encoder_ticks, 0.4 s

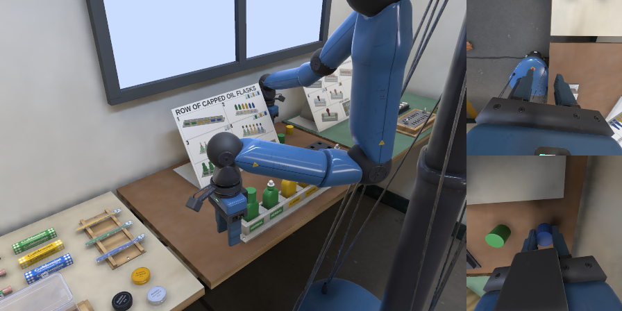R joints 23 34 37 0 -70 -100, 555 -420 27, 0 0 -100, 97 -23 0, 32. L joints 35 -13 120 0 -107 -155, 301 370 147, 0 0 -100, 86 -51 0, 43. Torso joints 831. Base. Camera -23 905 710, 43 -76 -49, -87 -48 -2
2313,2430,2465,2048,1247,910,32,2448,1902,3412,2050,829,279,43,831,0,0,2048

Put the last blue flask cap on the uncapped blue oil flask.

2327,2362,2642,2066,1139,905,23,2450,1900,3413,2050,829,278,43,831,0,0,2048
